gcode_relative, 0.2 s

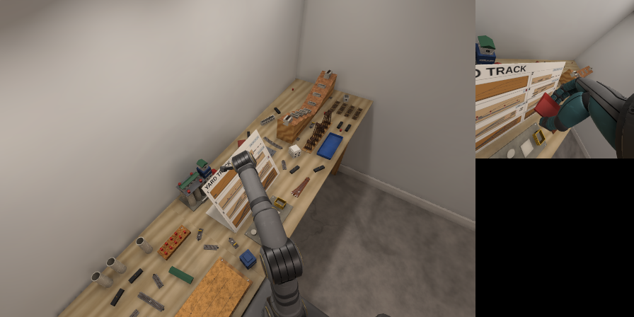R 425 -321 315, 3 1 -100, 41 -91 0, 36, tips 13 14 104, 18 61 105, 4 63 106. Base. Camera 51 140 1091, 44 -48 -76, -80 -60 -8

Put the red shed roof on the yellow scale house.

G91 G1 X-29.1 Y-27.2 Z-34.9 A0.1 B-0.2 C-5.5 S21.1
